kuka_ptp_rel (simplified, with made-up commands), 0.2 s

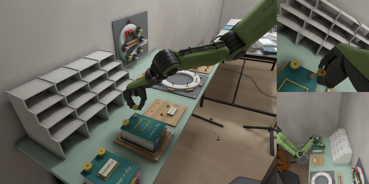R joints 5 32 89 -73 68, 489 -449 104, 10 3 -99, 46 -89 2, 17, tips 15 31 124, 24 64 125, 5 63 125, -10 44 55. Torso joints 846. Base. Camera 729 56 518, -38 -76 -53, -88 48 -5

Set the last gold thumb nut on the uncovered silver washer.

PTP_REL {A1 0.32, A2 -0.44, A3 -0.85, A4 1.58, A5 -1.93}
GRIP(2.6)
